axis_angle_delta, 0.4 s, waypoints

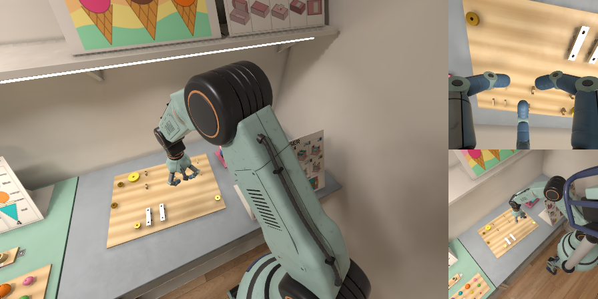R 493 171 139, 0 -1 -100, 44 90 -1, 42, tips 0 -30 136, 24 13 131, -26 15 133. Base. Camera 41 178 754, 63 -28 -72, -40 -91 0

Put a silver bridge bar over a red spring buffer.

position: -3.7 9.9 -3.8; rotation: 0.01 0.00 1.00 15.2; gripper: 3.5; thumb: 0.0 0.3 -0.3; index: -0.6 -0.3 -0.3; middle: 0.8 -0.4 -0.4
base: 0.0 0.0 0.0
